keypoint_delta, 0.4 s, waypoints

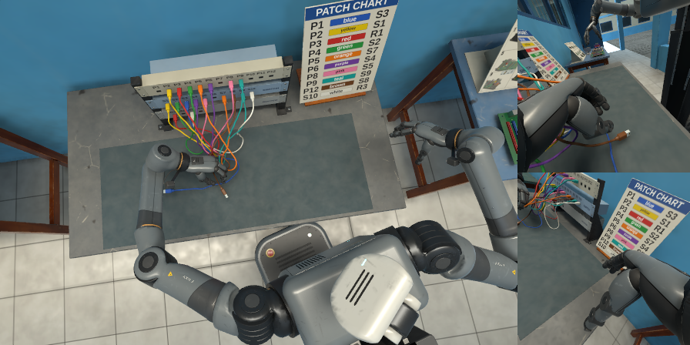R 482 972 298, -24 95 -18, -56 2 83, 96, tips 17 -13 122, 29 106 123, 6 107 125, -18 107 121. L -153 1083 207, 32 88 -35, -92 21 -32, 20, tips 17 -28 123, 25 -65 124, 6 -65 125, -13 -40 67. Base. Camera 1196, 0 98 21, 100 0 0

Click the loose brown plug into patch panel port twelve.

R500500500t500500500i500500500m500500500r500500500 L509538502478505502489505494t500500500i500500500m500499500r500500500 B500500500
